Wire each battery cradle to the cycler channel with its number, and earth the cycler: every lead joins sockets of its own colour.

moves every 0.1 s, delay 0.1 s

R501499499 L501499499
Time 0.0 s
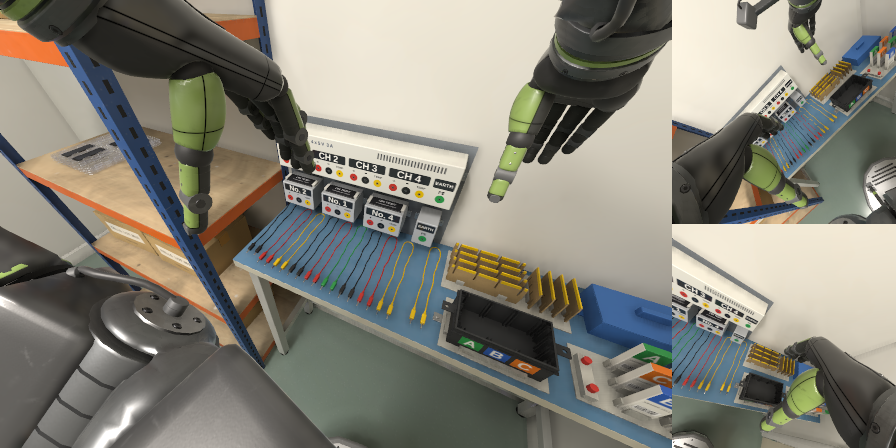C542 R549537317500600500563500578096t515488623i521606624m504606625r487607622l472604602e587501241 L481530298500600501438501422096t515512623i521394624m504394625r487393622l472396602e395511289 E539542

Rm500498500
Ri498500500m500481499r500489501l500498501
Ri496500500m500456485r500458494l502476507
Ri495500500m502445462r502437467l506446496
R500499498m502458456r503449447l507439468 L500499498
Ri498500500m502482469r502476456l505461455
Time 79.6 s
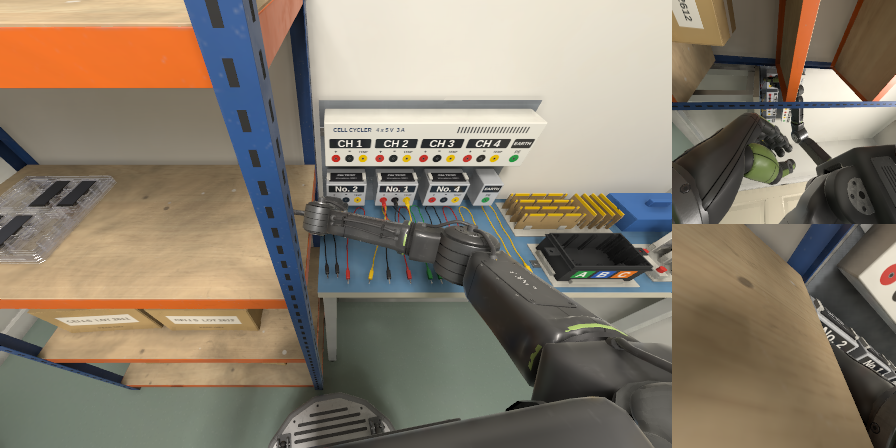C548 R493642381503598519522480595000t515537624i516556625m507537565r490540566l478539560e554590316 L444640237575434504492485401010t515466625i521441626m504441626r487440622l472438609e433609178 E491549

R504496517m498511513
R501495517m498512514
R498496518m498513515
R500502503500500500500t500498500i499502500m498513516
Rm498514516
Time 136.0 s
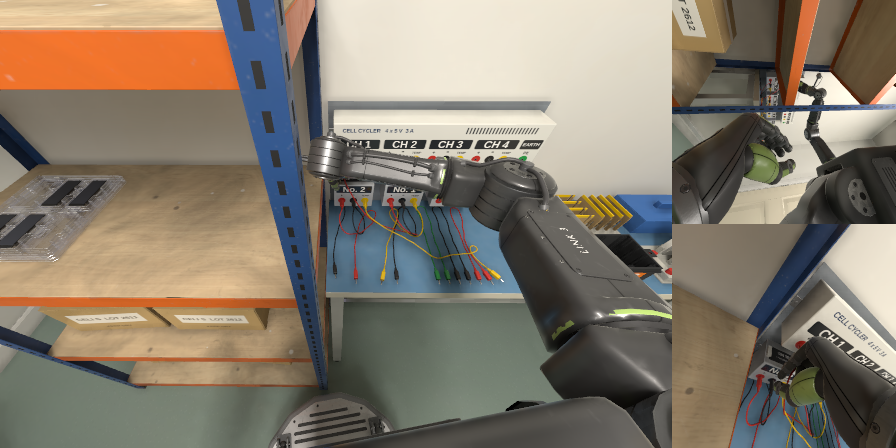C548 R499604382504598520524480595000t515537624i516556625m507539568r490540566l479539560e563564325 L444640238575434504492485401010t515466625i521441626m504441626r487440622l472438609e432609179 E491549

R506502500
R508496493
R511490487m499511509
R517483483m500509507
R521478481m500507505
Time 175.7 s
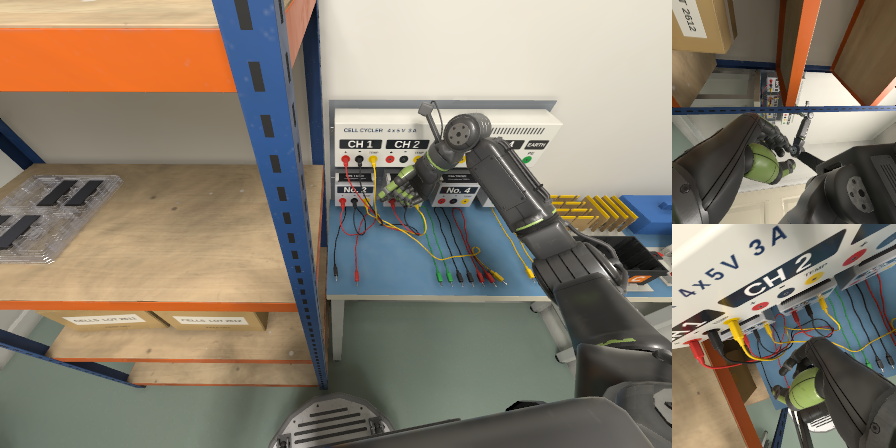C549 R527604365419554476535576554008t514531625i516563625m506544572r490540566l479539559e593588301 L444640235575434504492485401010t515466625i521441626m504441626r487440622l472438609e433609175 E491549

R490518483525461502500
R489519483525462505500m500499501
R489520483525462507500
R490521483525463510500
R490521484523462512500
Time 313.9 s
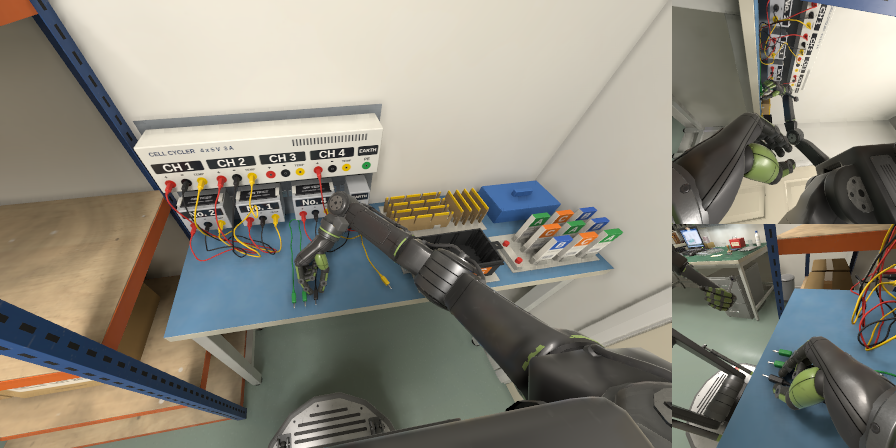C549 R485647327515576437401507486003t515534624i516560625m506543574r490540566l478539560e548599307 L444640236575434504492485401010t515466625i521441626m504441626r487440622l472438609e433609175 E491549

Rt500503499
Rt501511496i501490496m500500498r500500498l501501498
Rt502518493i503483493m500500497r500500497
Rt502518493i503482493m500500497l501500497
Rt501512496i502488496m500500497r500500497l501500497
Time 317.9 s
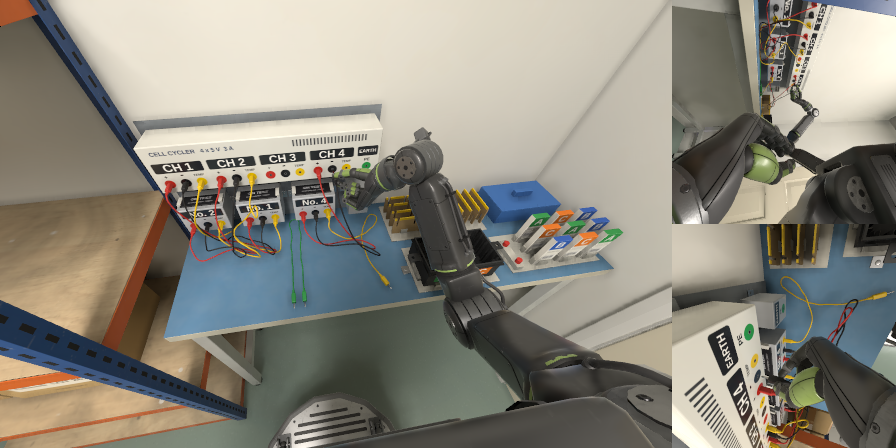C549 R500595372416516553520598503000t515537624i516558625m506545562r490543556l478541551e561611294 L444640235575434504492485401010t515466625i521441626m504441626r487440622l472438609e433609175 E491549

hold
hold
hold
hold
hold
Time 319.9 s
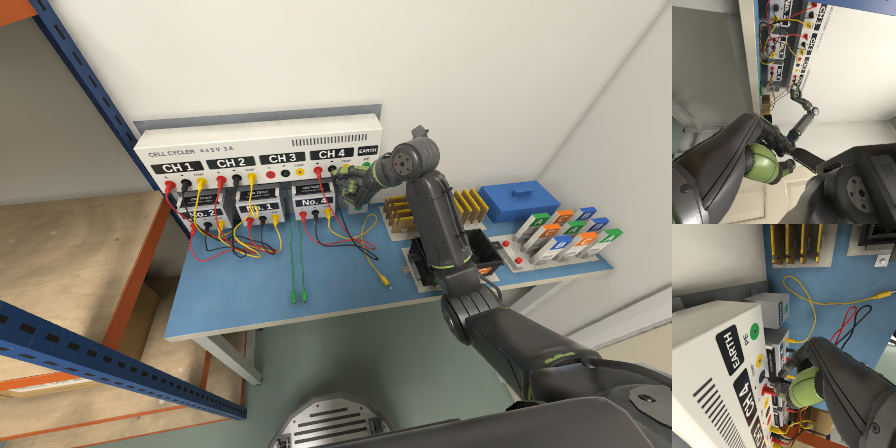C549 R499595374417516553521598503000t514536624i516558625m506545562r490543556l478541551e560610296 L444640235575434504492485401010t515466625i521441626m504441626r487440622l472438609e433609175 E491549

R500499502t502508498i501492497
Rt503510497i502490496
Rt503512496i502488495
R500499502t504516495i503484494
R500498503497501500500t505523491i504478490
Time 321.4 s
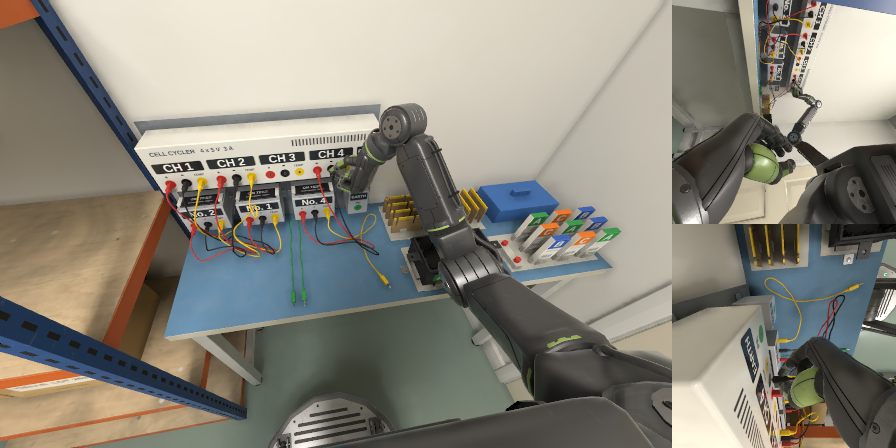C548 R498594379420534550524594475000t509541622i517559625m506545562r490543556l478541551e558598309 L444640236575434504492485401010t515466625i521441626m504441626r487440622l472438609e433609176 E491549

R500498507
R499497506
R497497506e503495503
R496498506
R496498506
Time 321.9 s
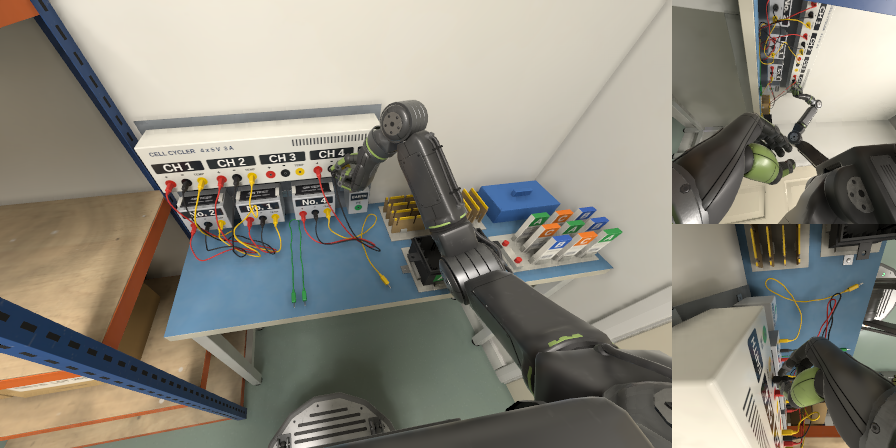C548 R498594379421535550525593474000t508542622i517559625m506545562r490543556l478541551e559597309 L444640236575434504492485401010t515466625i521441626m504441626r487440622l472438609e433609175 E491549

hold
hold
R496498506
R497499505t506513496i502483494
R499499503t501502499i500497499
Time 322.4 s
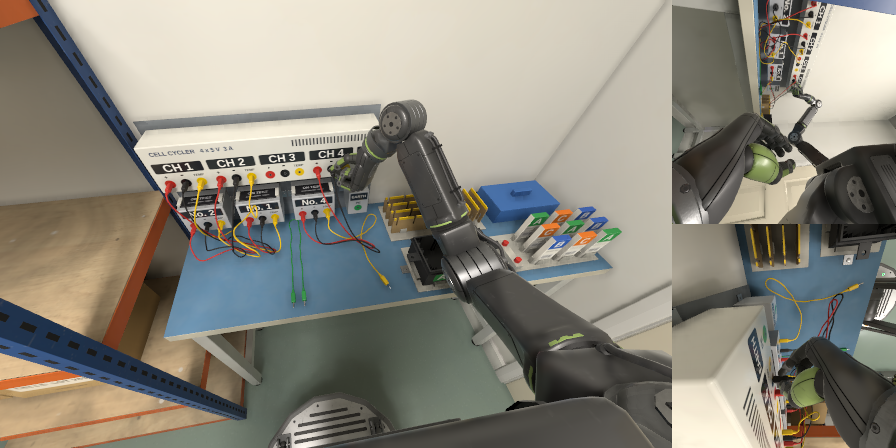C548 R498594379421535550525593474000t508542621i517559625m506545562r490543556l478541551e559596309 L444640236575434504492485401010t515466625i521441626m504441626r487440622l472438609e433609175 E491549

R500499501t500498500i500502500
R500500500t500497500i500502500
R500500499
R501499498
R505498495
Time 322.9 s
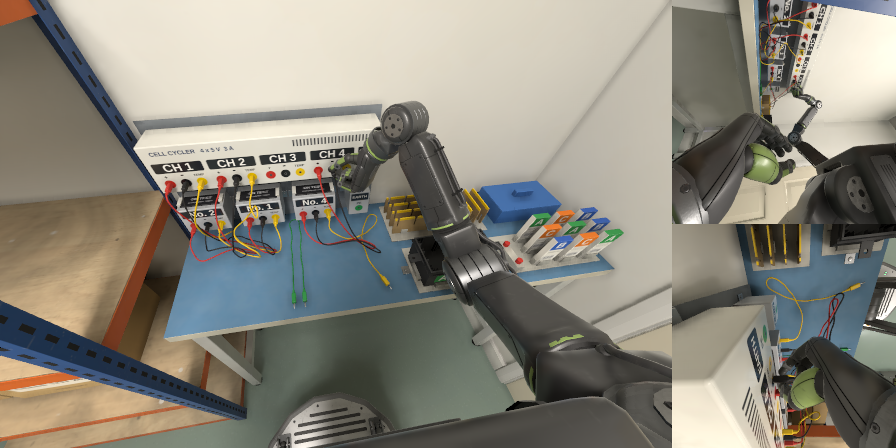C549 R498594378421534551524594475000t508539622i517563625m506545562r490543556l478541551e560597308 L444640235575434504492485401010t515466625i521441626m504441626r487440622l472438609e433609174 E491549

R512497490
R519498486500496499500
R523502483502485497500t503496502i499499500m500499505r500499502l501498502
R524506483504473494500t505494502m500498507r500498506l501498506
R520508485507464491500t505494502m500499505r500498504e533486500
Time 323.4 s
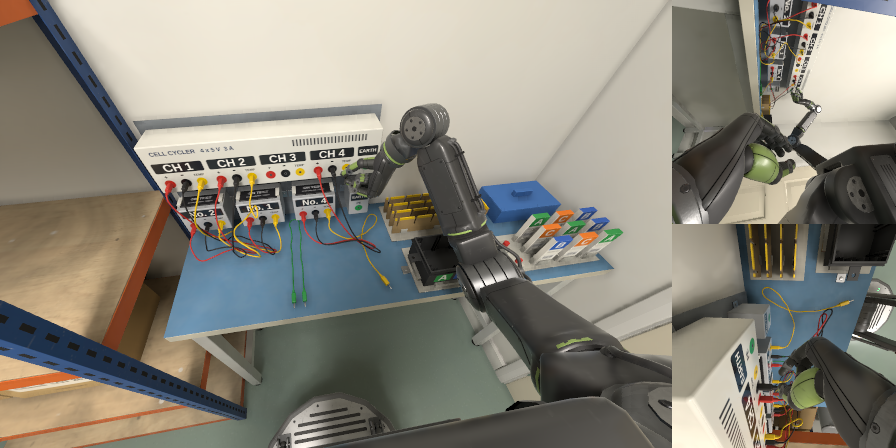C549 R505593373417535544528594479001t508538622i516562626m506544563r490543556l478541551e566599306 L444640235575434504492485401010t515466625i521441626m504441626r487440622l472438609e433609175 E491549

R516509488511459490500t504496501r500497504l500499503e540475504
R514511489514457491500m500500502r500498503l500500502e534478502
R513513488516457492500r500499503l500500502e522488498
R511513487519458494500m500500502r500500502
R510514486521459496500m500500502r500500502l500500502
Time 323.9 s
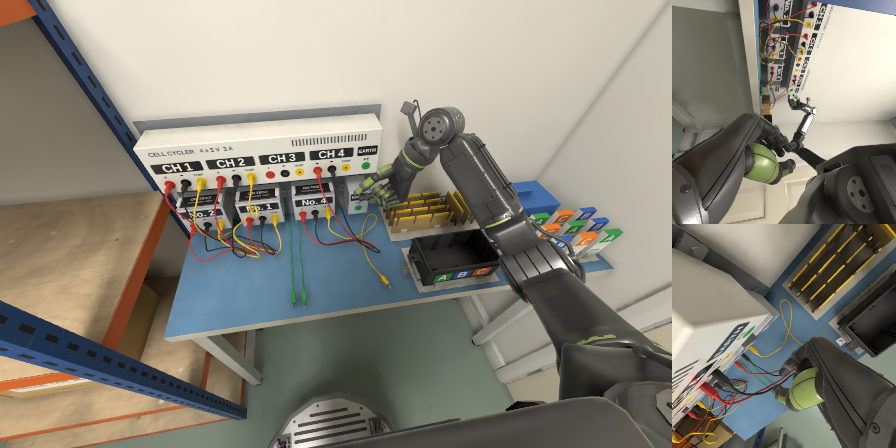C549 R514600363414548483541585533006t514532624i516562626m507543570r490539564l478539558e582591305 L444640235575434504492485401010t515466625i521441626m504441626r487440622l472438609e433609175 E491549

R510516485522460498500m500500502r500500502
R509517485524460501500m500500502
R509519485524461504500m500500502r500501501
R508519485525461506500m500500502
R508519485525462509500m500501502
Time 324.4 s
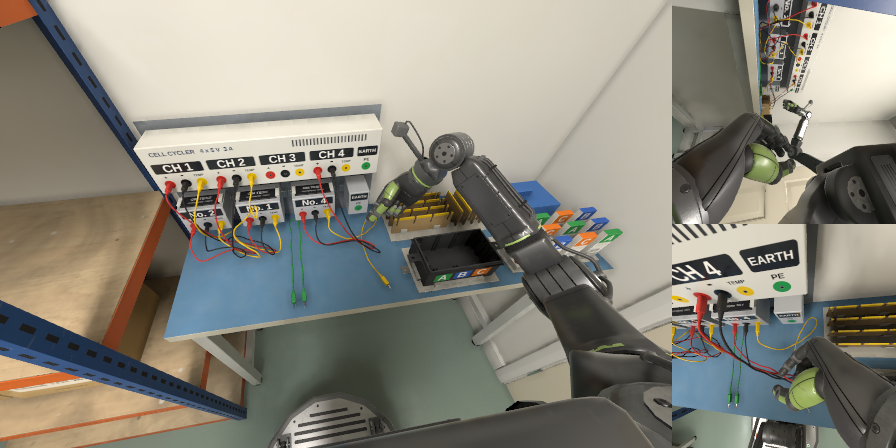C549 R520609355436561454503562578006t514532624i516562626m507543572r490540566l478539560e591593299 L444640235575434504492485401010t515466625i521441626m504441626r487440622l472438609e433609175 E491549

R507519485524462512500
R507521485522463514500i500501500
R507522487519462514500
R506524488513459512500
R504524489508456508500
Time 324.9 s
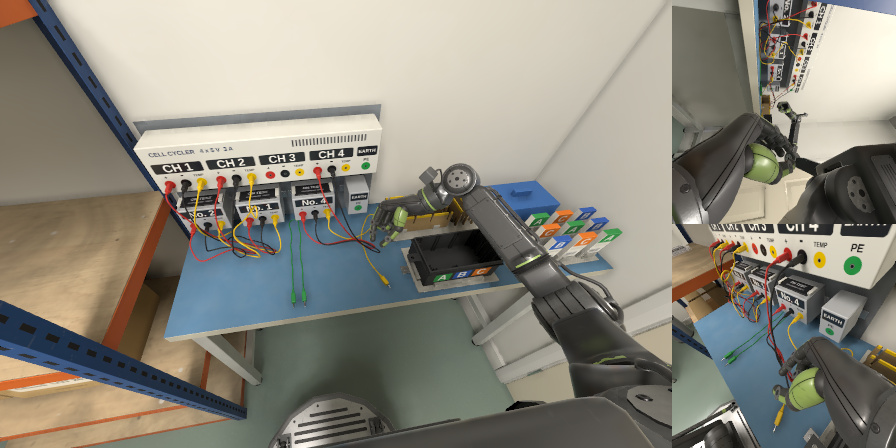C549 R525622346460572443432517571006t514532624i516562626m507544575r490540566l478539560e594599290 L444640236575434504492485401010t515466625i521441626m504441626r487440622l472438609e433609175 E491549

R502524489505454505500
R501524490504454503500
R500523491503456502500
R501521493503463501500e467486525
R501521495502478500500e481490514
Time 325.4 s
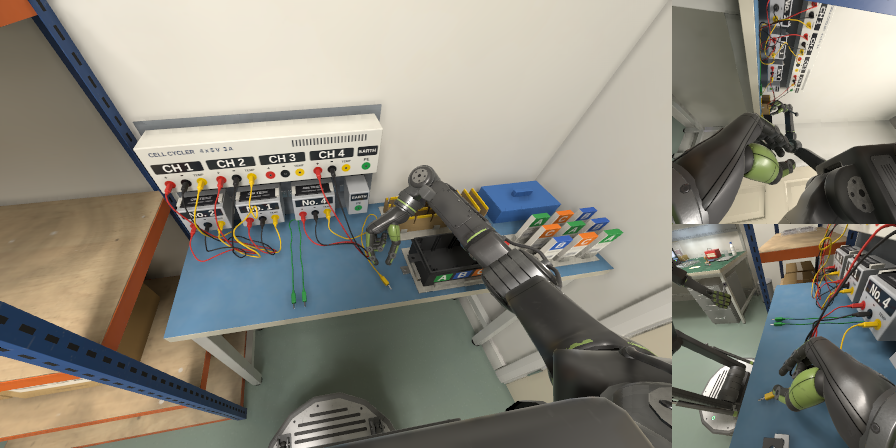C549 R527636340506575434400507500007t514532624i516563626m507544575r490540566l478539560e577596304 L444640235575434504492485401010t515466625i521441626m504441626r487440622l472438609e433609175 E491549

R502518497501492500500
hold
hold
R500500500
hold
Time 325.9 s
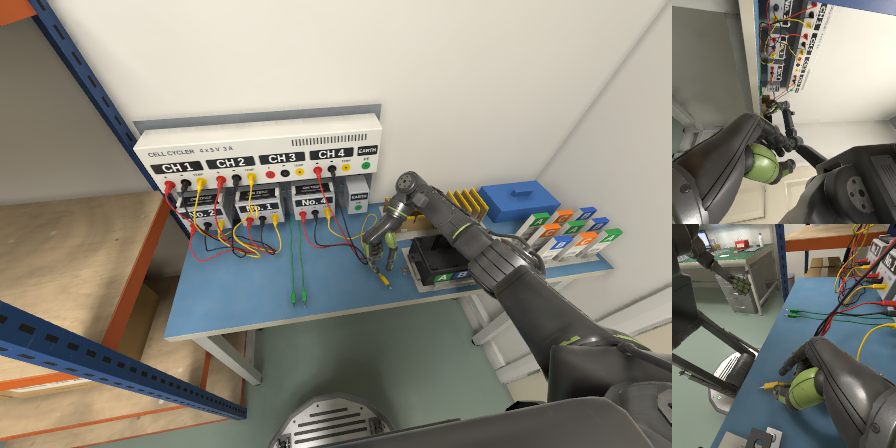C549 R528641339514576436401507487007t514532624i516563626m507544575r490540566l478539560e571594308 L444640235575434504492485401010t515466625i521441626m504441626r487440622l472438609e433609175 E491549

R500500499500497500500
R501501496500490500500
R501502494500484500500
R501502493500481500500e487492508
R501504494500484500500e489492507
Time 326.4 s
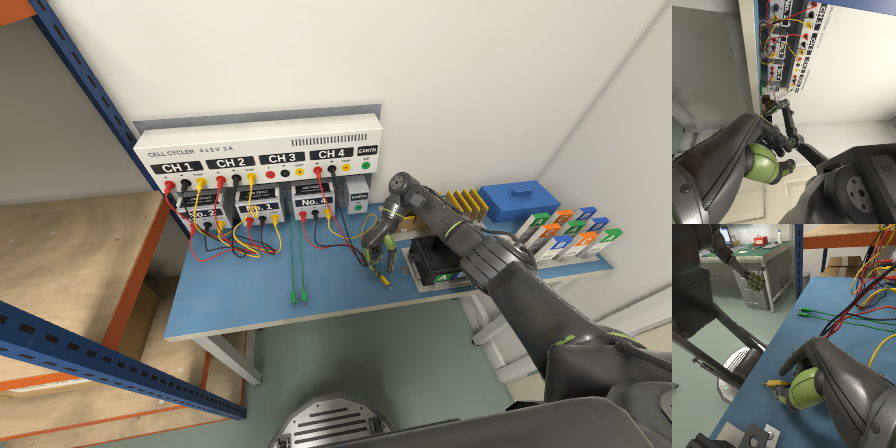C549 R529643337524576440405507471007t514532624i516563626m507544575r490540566l478539560e568593309 L444640235575434504492485401010t515466625i521441626m504441626r487440622l472438609e433609175 E491549

R501507497500491500500
R500510499
R500510500
R501507500
R500503499
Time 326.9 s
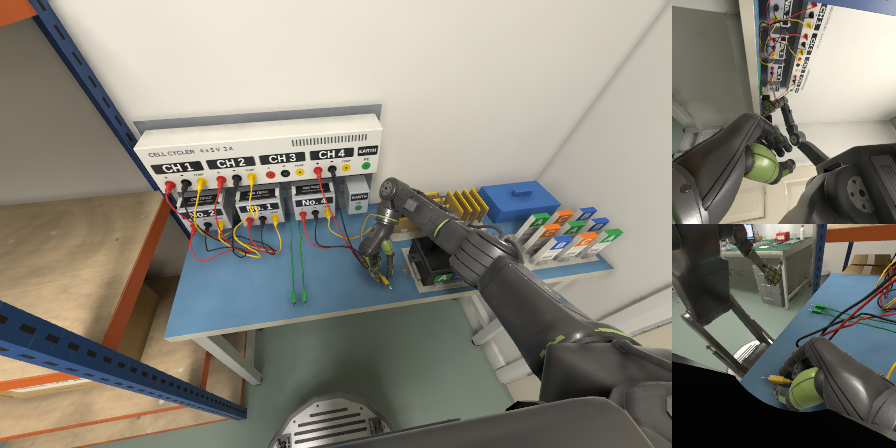C549 R529647336531576443409507460007t514532624i516563626m507544575r490540566l478539560e563591311 L444640235575434504492485401010t515466625i521441626m504441626r487440622l472438609e433609175 E491549

Ri499500500
hold
R501501500
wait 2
R501501500i499502500
R501500500t501504500i500497500
Ri500496500
hold
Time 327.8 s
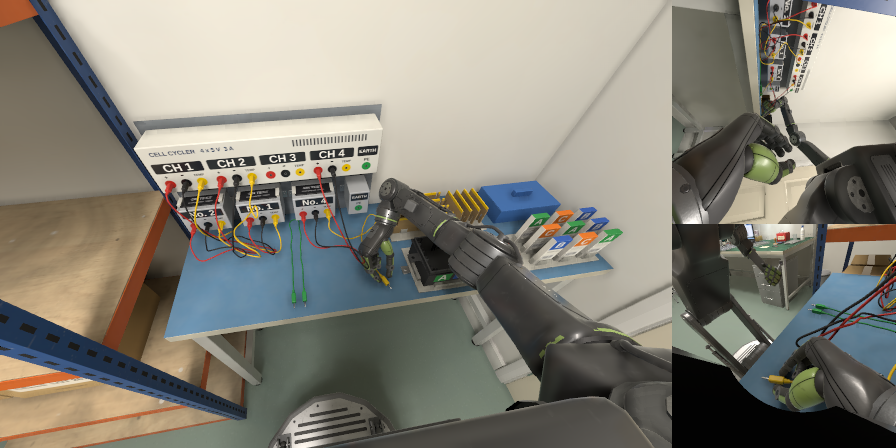C549 R529647336531576443409507460006t514532624i516562625m507544575r490540566l478539560e563592311 L444640235575434504492485401010t515466625i521441626m504441626r487440622l472438609e433609175 E491549

Rt500504500i500495500
Rt500502499i500497499
Rt501511497i502489496m500500497r500500498l501500498
Rt502519493i503481492r500500497
Rt501515495i502485495m500500497l501501497
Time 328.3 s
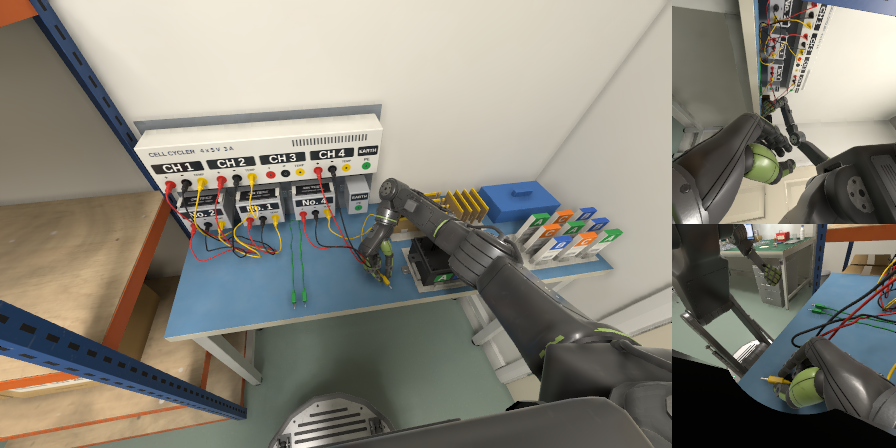C549 R529647336531576443409507460001t515535624i516558626m507544574r490540566l478539560e563592311 L444640235575434504492485401010t515466625i521441626m504441626r487440622l472438609e433609175 E491549

Rt501512496i502488496m500500497r500500497
Rt501509497i502491497m500500497r500500497l501500498
Rt501511497i502489497m500500497r500500497l500500498
Rt501509497i501491497m500500497r500500497l500500498
Rm500500497l500500498
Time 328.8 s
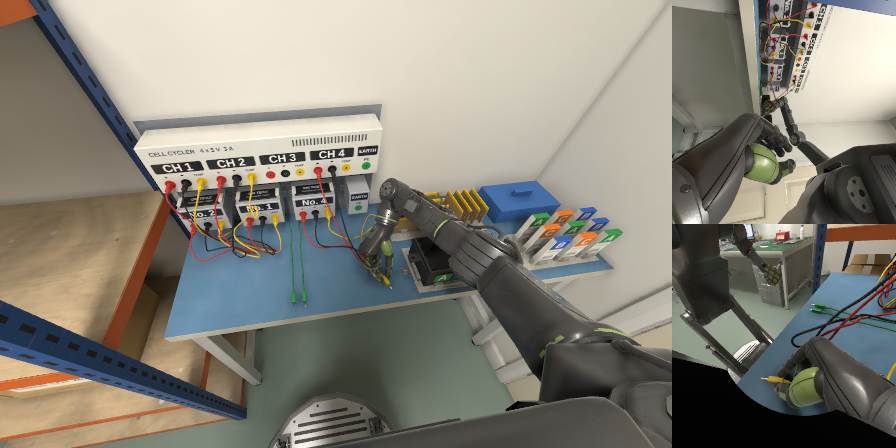C549 R529647336531576443409507460000t515536624i516557625m507544569r490540561l479540555e563592311 L444640235575434504492485401010t515466625i521441626m504441626r487440622l472438609e433609175 E491549

R500498500t501512496i502488495m500500497r500501497l500501498
R500490500500501500500t501511497i502490497m500500497l500501498
R500481501500504500500t501510497m500500497l500501498e515494501
R500477503500517500500i501491497r499501499e532495495
R500476504500532501500m500501498r499501499l500501499e547502485
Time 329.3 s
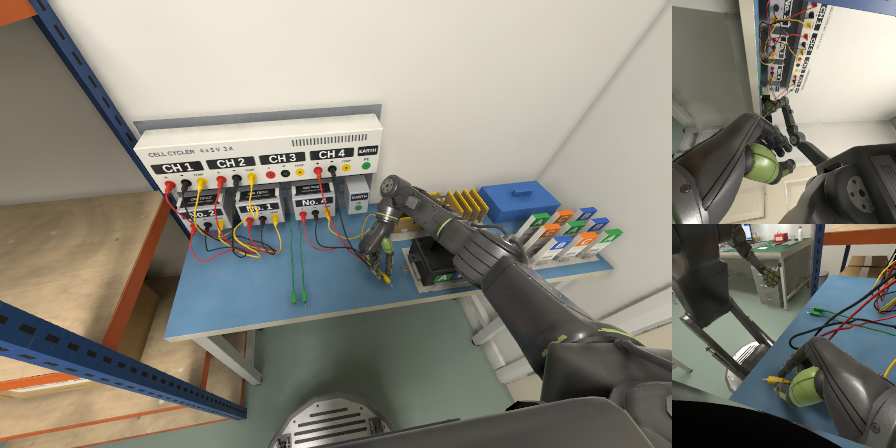C549 R529644336530576442408507462000t515536624i516557626m507544564r490541557l479541552e566591311 L444640235575434504492485401010t515466625i521441626m504441626r487440622l472438609e433609175 E491549

R500476504500541503500t501510497i501489496e555508474
R499474505501544505500t501512496i502487495r500501499e555510465
R498473505501544507500t502514495i503485494r500502499e552511459
R497473506502544506500t502516495i503484494
R496473507499543500500t502518494i503482493
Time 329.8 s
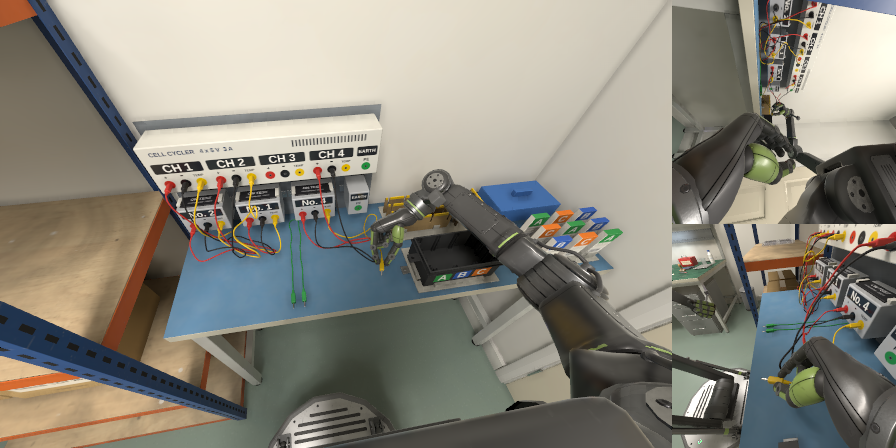C549 R526630339481577439405501530000t515536624i516557625m507545562r490542556l478542551e592594297 L444640235575434504492485401010t515466625i521441626m504441626r487440622l472438609e433609175 E491549

R494474507495542494500t502520493i503480492
R492476508490540491500t502520492
R491477509487539491500
R491478511484539492500
R492479511481539494500
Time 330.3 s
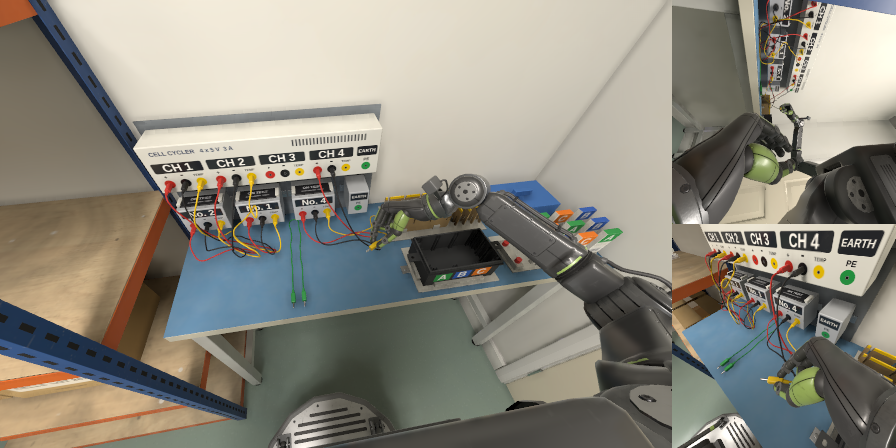C548 R523618344452576457445513583000t515537624i517557626m507545562r490543556l478542551e608588286 L444640236575434504492485401010t515466625i521441626m504441626r487440622l472438609e433609175 E491549

R492480512479539496500
R492481512477539499500
R492482513476537502500
R492483513476537505500
R493485512476537509500
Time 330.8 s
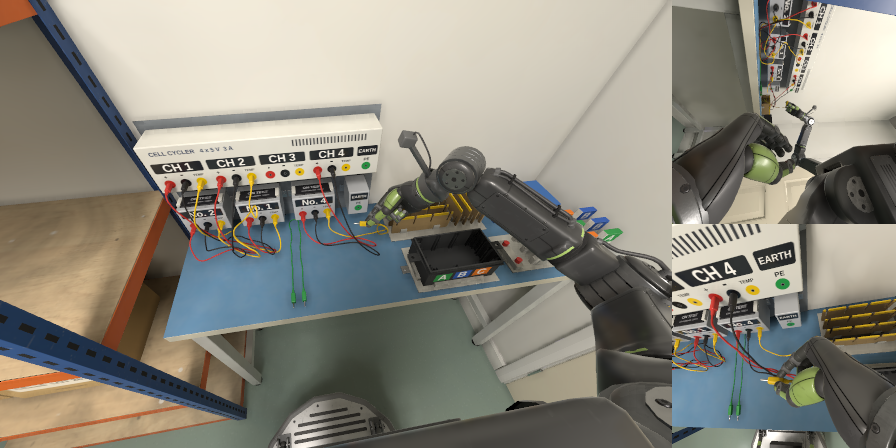C549 R518606351429564473516553584000t514537624i517557626m507545562r490543556l478542551e604585294 L444640235575434504492485401010t515466625i521441626m504441626r487440622l472438609e433609175 E491549

R493487511478536512500t502517494i502482492
R493489512479536514500t502511496i501487495
R493490512481536517500t502508498i501490497
R493491512485536519500
R492492512488536520500
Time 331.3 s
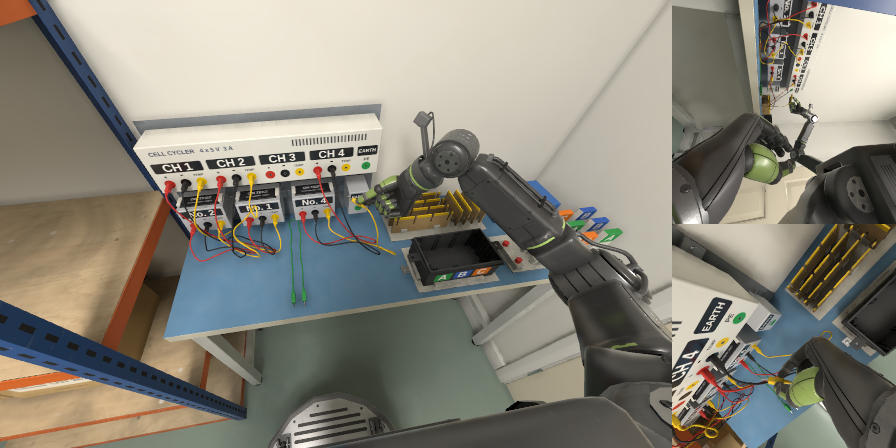C549 R514599358410543502540583540000t514537624i516557626m507545562r490543556l478542551e598588297 L444640235575434504492485401010t515466625i521441626m504441626r487440622l472438609e433609175 E491549

R491494515491534519500t501510497
R490495519494530517500
R492496522497519511500e487507504
R494499521
R497500514
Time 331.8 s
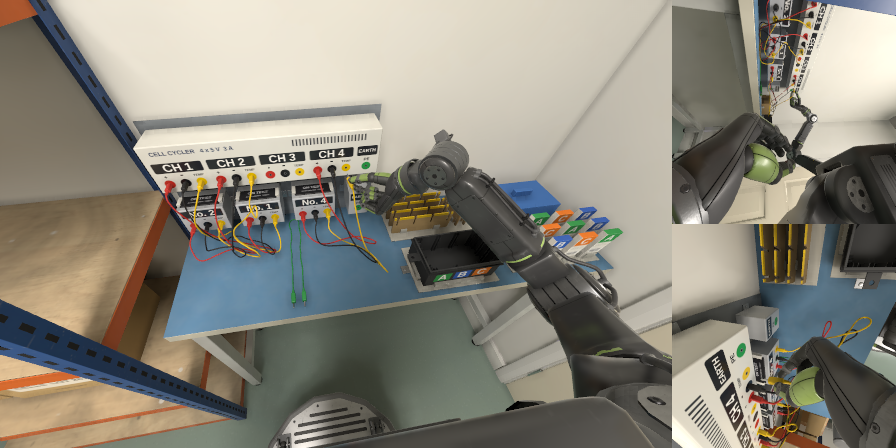C549 R510595368415517550521598504000t514536624i516558626m507545562r490543556l478542551e592595296 L444640236575434504492485401010t515466625i521441626m504441626r487440622l472438609e433609175 E491549

hold
hold
hold
hold
hold
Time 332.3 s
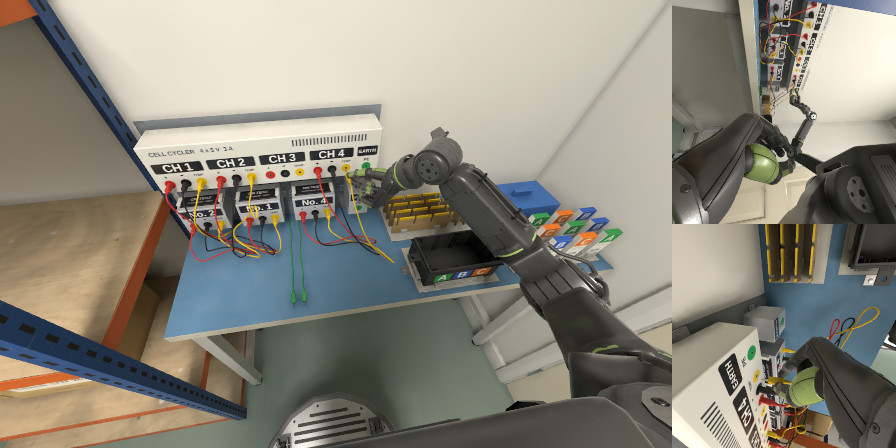C549 R509595373416516552520598503000t514536624i516558626m507545562r490543556l478542551e590595298 L444640235575434504492485401010t515466625i521441626m504441626r487440622l472438609e433609175 E491549

R500500501
hold
R500499501497501499500
R501498501495502499500
R501497501493502499500
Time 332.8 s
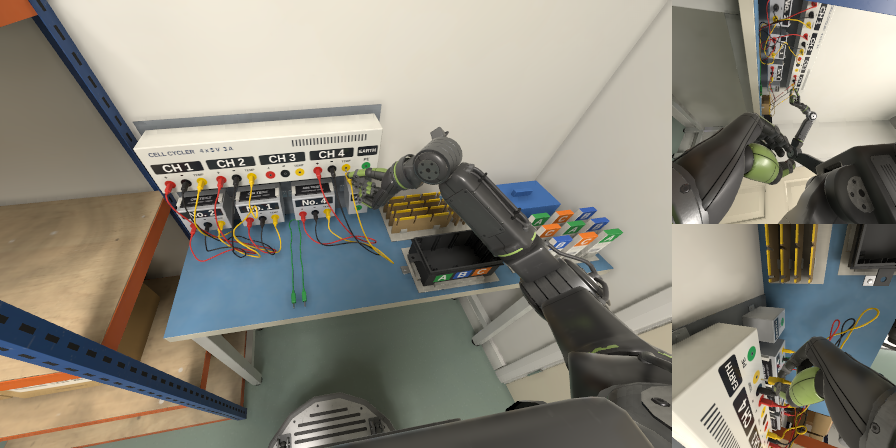C549 R509595373417517552521598501000t514536624i516558626m507545562r490543556l478542551e590594298 L444640235575434504492485401010t515466625i521441626m504441626r487440622l472438609e433609175 E491549

R500498501494501499500
hold
R500499500499500500500
hold
hold
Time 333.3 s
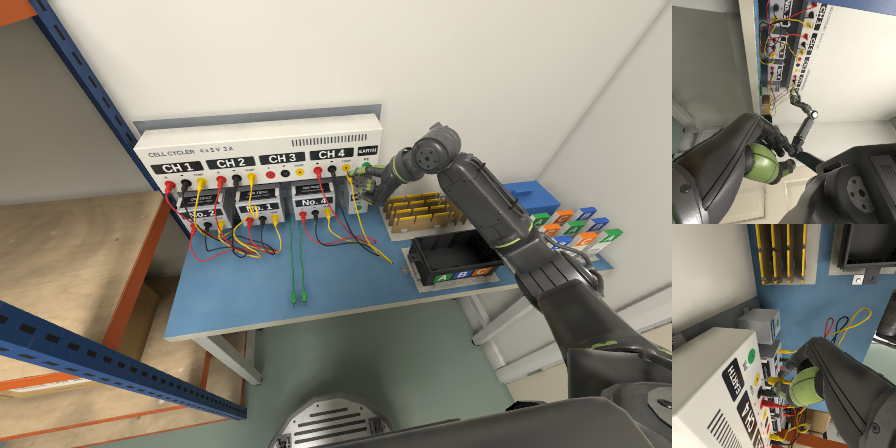C549 R509595373418522552522597493000t514536624i516558626m507545562r490543556l478542551e588593301 L444640235575434504492485401010t515466625i521441626m504441626r487440622l472438609e433609175 E491549

hold
R499499502t500510497
R499499503
R499499504
R499500505
R499500506
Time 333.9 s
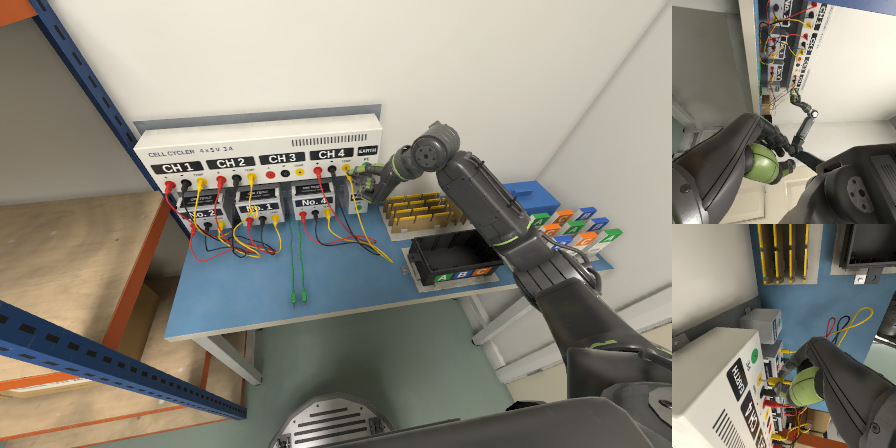C549 R509595375418522552522597493000t513537624i516558626m507545562r490543556l478542551e588592301 L444640235575434504492485401010t515466625i521441626m504441626r487440622l472438609e433609175 E491549

R499499505
R500499503
Rt502510497i502488496
Rt502512496i503486495
Rt502514495i503484494
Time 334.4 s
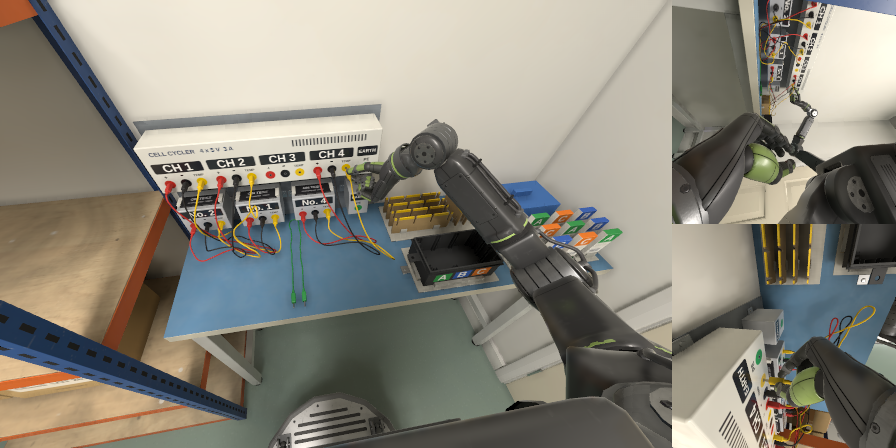C549 R509595376418522552522597493000t513537624i516558626m507545562r490543556l478542551e587592302 L444640235575434504492485401010t515466625i521441626m504441626r487440622l472438609e433609175 E491549

R499499502499501500500t503519493i504480492
R499498503496501499500t504525489i504473487
R498496504494501499500t504527488i502472485
R497496506492502499500t506525488i499475486
R496497506490502499500t507511496i501488494
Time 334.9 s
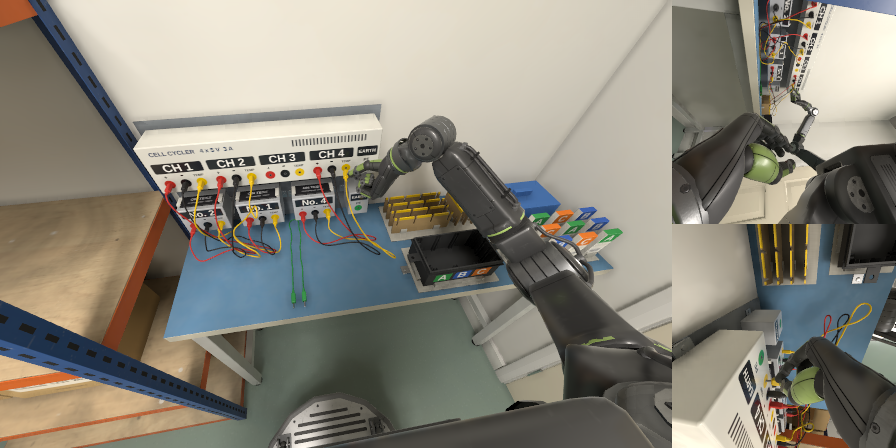C549 R509594377418525552522597488000t510546621i519548623m507545562r490543556l478542551e585591304 L444640235575434504492485401010t515466625i521441626m504441626r487440622l472438609e433609175 E491549

R497497507490502498500t506486506i497512507m499498512r500497510l501497508
R497498507491502498500i498512507
R497498506492502499500i498509505
R497498505493502499500t508499501i500503500m500501502r500500502e484497508
R498498504495501499500m500500498r500500499l500501499
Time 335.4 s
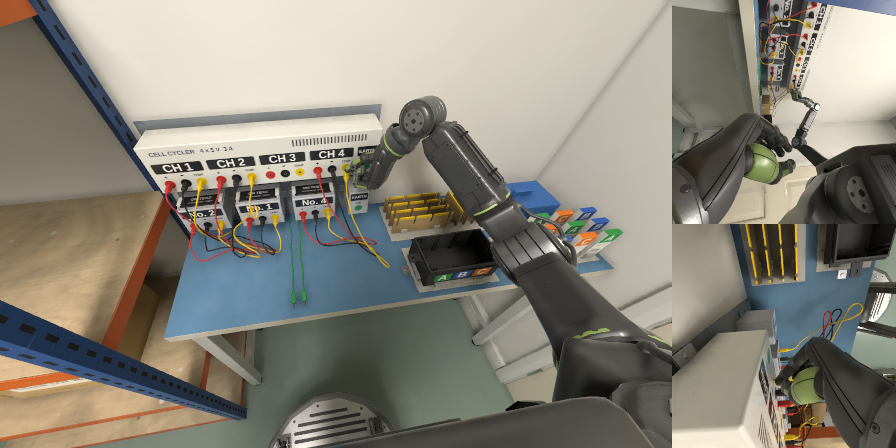C549 R507594381421537549524592470000t508546621i518544623m506543574r490540565l479539559e578586310 L444640235575434504492485401010t515466625i521441626m504441626r487440622l472438609e433609175 E491549

R500498503t508501501i500503501r500500498l500501498
R502499502m500500497r500500498
R503499502i499502501r500500498
R502499502
R500499502
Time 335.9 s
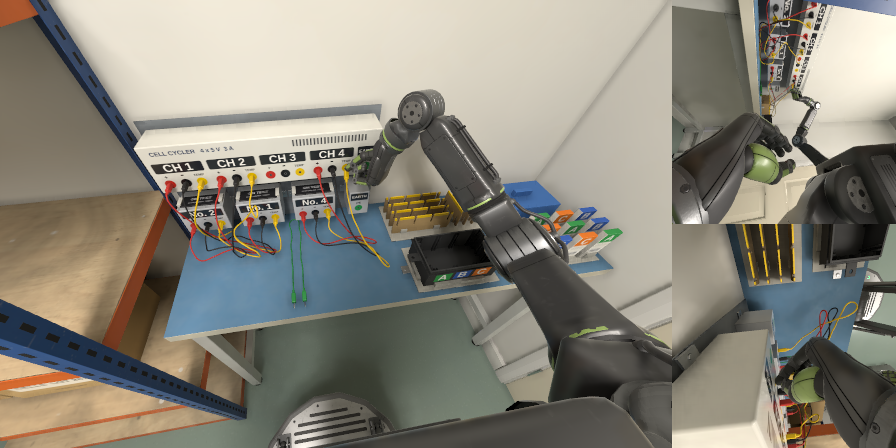C549 R507593382422539548524591467000t508547621i518545622m506544570r490540563l478540557e575585312 L444640236575434504492485401010t515466625i521441626m504441626r487440622l472438609e433609175 E491549

Rt507497502i499504502m500500499r500501499l501500499
Rt507496502i500505502r500501498l500500498
Rm500500498
R500500500500500500500t506496501l500500499
hold
Ri500505502
Ri501505503
Rt505495502i501506503
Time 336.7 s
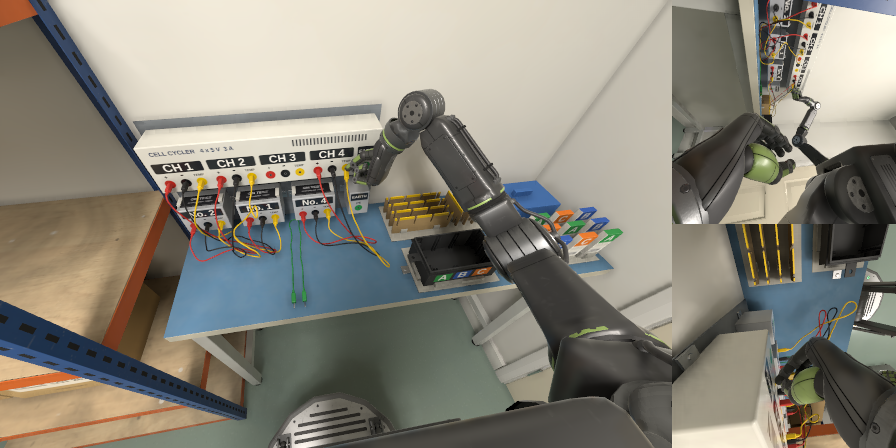C549 R507593381422539548525591466000t508547620i519545623m506544568r490541561l478540555e575585312 L444640235575434504492485401010t515466625i521441626m504441626r487440622l472438609e433609175 E491549

Ri501507503
Rt504491502i500511503m500500502r500500502l501500501
Rt503487502i499516503m500500505r500498503l501499503
Rt503485503i499519504m500500506r500498504
Ri499516503r500499503l500499502
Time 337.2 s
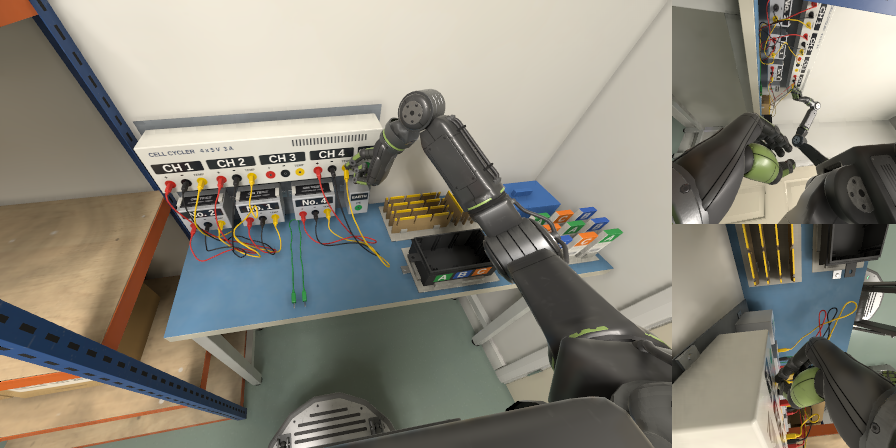C549 R507593381422539549524591467000t510538622i519550625m506543572r490540563l479539557e575585312 L444640235575434504492485401010t515466625i521441626m504441626r487440622l472438609e433609175 E491549

Rt502495501i498515501l500500502
Rt504495502i497514499r500501501
Rt506495502i497515497
Rt508496503i496516499
R498500500t509496503i496514501
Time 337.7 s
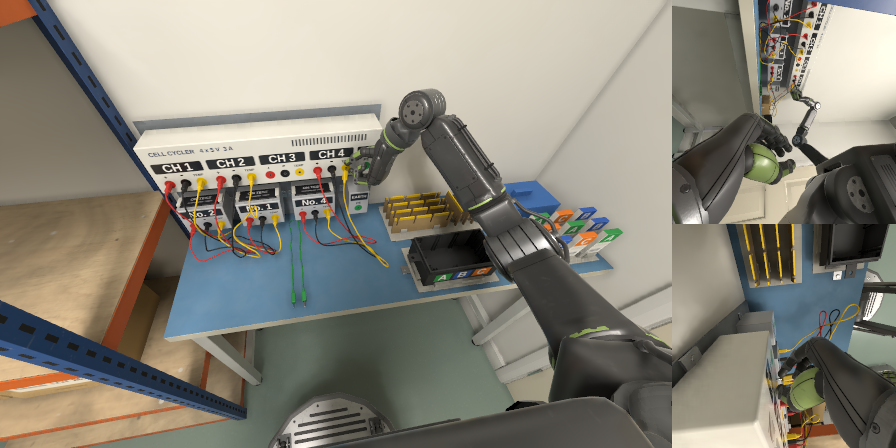C549 R507593382422539549525591467001t510535623i518558623m506544575r490540566l479539560e575585312 L444640235575434504492485401010t515466625i521441626m504441626r487440622l472438609e433609175 E491549

Rt509496502i500499502
Ri501493502
Rt508496502i501491502
Rt509496502i501492500
Ri500493499
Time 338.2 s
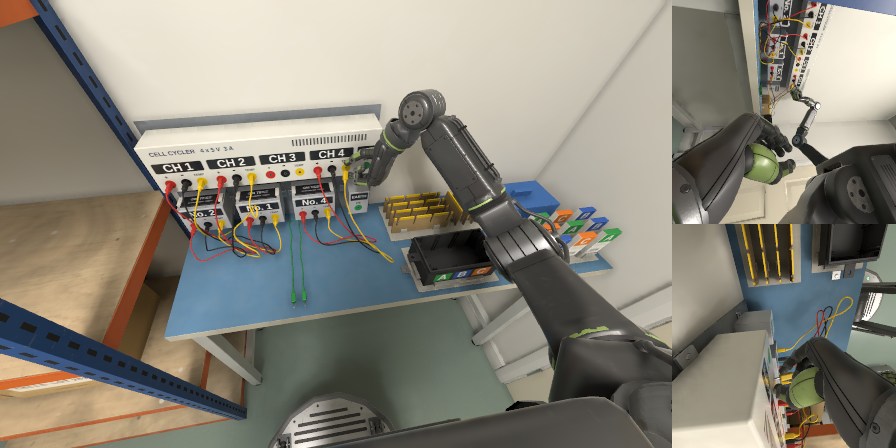C548 R507593381421539548525591467005t513534624i516564627m506544574r490540566l479539560e575585312 L444640236575434504492485401010t515466625i521441626m504441626r487440622l472438609e433609175 E491549

Rt510496502
Rt510495501i500496499
R499501503i500497499
R500501503
R501500502
